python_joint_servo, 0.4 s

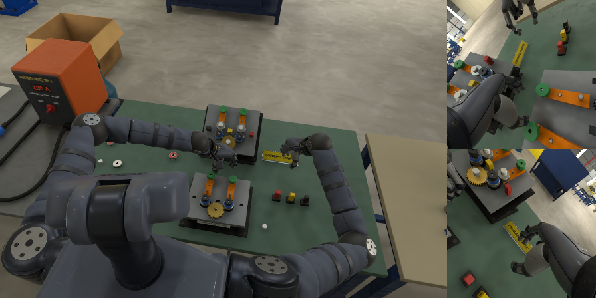R joints 48 50 -35 90 61 -71 3, 621 -323 133, 0 0 -100, 94 34 0, 48, tips 15 15 124, 24 78 126, 6 78 125, -10 40 65, -21 39 59. L joints 95 12 -112 87 71 -39 43, 564 -82 94, 0 0 -100, -70 72 0, 55, tips 7 -14 123, 24 -84 125, 6 -84 125, -10 -40 66, -21 -39 59. Torso joints 722. Base. Camera -96 -145 938, 67 7 -74, 15 -99 4
right.servo_j([0.843, 0.874, -0.610, 1.568, 1.073, -1.246, 0.046])
right.gripper.move(0.048)
right.move_thumb(0.015, 0.015, 0.124)
right.move_index(0.024, 0.078, 0.126)
right.move_middle(0.006, 0.078, 0.125)
right.move_ring(-0.010, 0.040, 0.065)
right.move_little(-0.021, 0.039, 0.059)
left.servo_j([1.661, 0.215, -1.950, 1.523, 1.232, -0.675, 0.747])
left.gripper.move(0.055)
left.move_thumb(0.007, -0.014, 0.123)
left.move_index(0.024, -0.084, 0.125)
left.move_middle(0.006, -0.084, 0.125)
left.move_ring(-0.010, -0.040, 0.066)
left.move_little(-0.021, -0.039, 0.059)
torso.move(0.722)
base.move(0.000, 0.000, 0.000)

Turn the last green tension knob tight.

right.servo_j([0.845, 0.870, -0.612, 1.563, 1.071, -1.247, 0.045])
right.move_index(0.023, 0.079, 0.125)
left.servo_j([1.669, 0.306, -1.958, 1.661, 1.144, -0.688, 0.829])
left.gripper.move(0.059)
left.move_thumb(0.017, -0.010, 0.125)
base.move(0.000, 0.000, -0.001)
